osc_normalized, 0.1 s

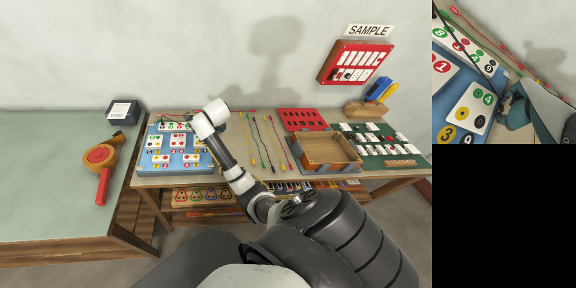R 473 -371 30, -15 3 -99, 78 -61 -14, 14, tips 15 26 124, 16 67 126, 6 44 74, -10 41 66, -21 39 60. Base. Head -38 46. Camera 95 -53 578, 48 -42 -77, -61 -79 5

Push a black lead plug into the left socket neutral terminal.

[0.000, 0.000, 0.000, 0.000, 0.000, 0.000, 0.85, 0.000, 0.016, 0.000, 0.000, -0.019, 0.000, 0.000, 0.000, 0.000, 0.000, 0.000, 0.000, 0.000, 0.000, 0.000, 0.000, 0.000, 0.000, 0.000, 0.000]
